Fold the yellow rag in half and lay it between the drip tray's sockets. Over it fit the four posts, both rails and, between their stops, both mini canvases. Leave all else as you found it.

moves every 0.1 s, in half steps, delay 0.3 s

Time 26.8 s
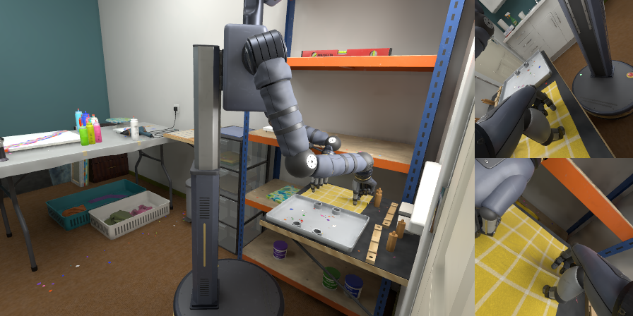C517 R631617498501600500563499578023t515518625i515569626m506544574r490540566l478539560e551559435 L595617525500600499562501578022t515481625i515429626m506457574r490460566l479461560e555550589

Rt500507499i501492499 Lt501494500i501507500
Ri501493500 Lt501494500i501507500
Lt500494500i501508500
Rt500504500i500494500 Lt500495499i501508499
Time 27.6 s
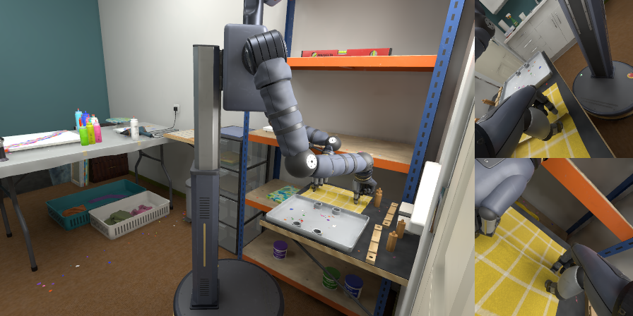C517 R631617498501600501563499578006t515529624i516556626m506544575r490540566l478539560e551559435 L595617525500600498562502578006t515470625i515440626m506456574r490460566l479461560e555550589

Rt500501500i500499500 L500508502t500494500
R498510498t501506498i501495498m500500499r500500499l501500499 Lt500493500
Rt501510497i502490496m500500497r500500497l501500497 Lt500492499
Rt502511497 Lt500491499
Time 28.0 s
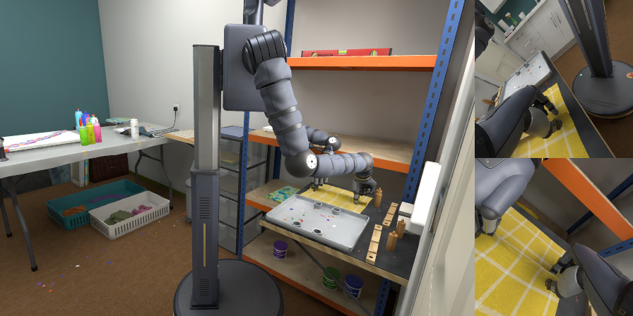C517 R631617498501600501563499578001t515531624i517550625m506544575r490540566l478539560e551559435 L595617525500600499562501578002t515466625i516441626m506456574r490460566l479461560e555550589

Ri501493497m500500497r500500497 Lt500491499
Rt501511498m500500497r500500497l501500498
Rm501500497l501500498 Lt501493499
Rm501500497r500500497l500500498 Lt501493497i500506498m500500499r500500499l500500499
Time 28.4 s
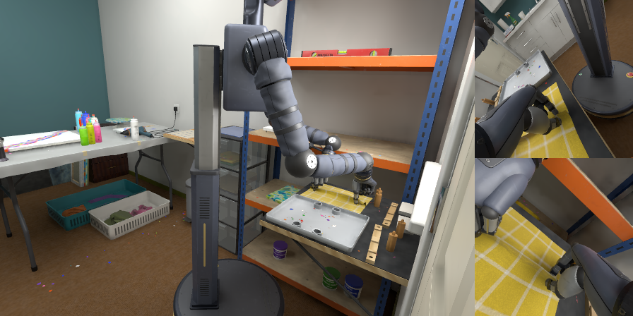C517 R631617498501600500563499578000t515531624i518546624m506544572r490540564l479539557e551559435 L595617526500600499562501578000t514462625i516442626m506456574r490460566l479461560e555549590

Rt501512497i501493497m500500497r500500497l500500498 Lt502489496i502512497m500500497r500500497l500500497
Rm500500497l500500498 Lt502487496l501500497
Rm500500497r500501497l500501498 Lm500500497r500500497
Rm500500497l500501498 Li501509497m500500497r500500497l501499497
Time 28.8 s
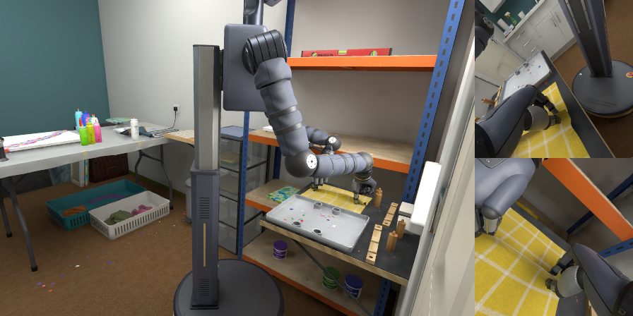C517 R631617498501600500563499578000t515532624i517547624m507544569r490540561l479539555e551559435 L595617526500600499562501578000t514458626i516441626m506456574r490460566l479461560e555549590

Rm500500497 Lm500500497
Rm500501498r499501499l500501499 Lt501488496m500500497r500500497
L498506500m500500497r500500497l500500498
R498498498r500501499l500501499 L498496500m500500497l500500498
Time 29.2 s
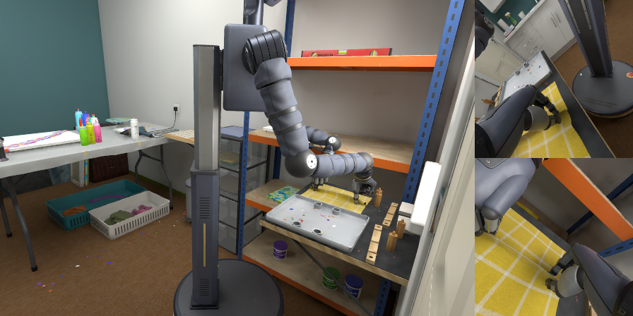C517 R631617498501600501563499578000t515532624i517547624m507544565r490541558l479540552e551559435 L595617526500600499562501578000t515458626i517444626m506456571r490460562l479461556e555549590

R498482498r500502499 L498480502m500500497r500499497l500500498
R498458500 L498456502m500500497l500499498
R498438504 L496436503m500500497
R496424503 L493422505m500499498r499499499
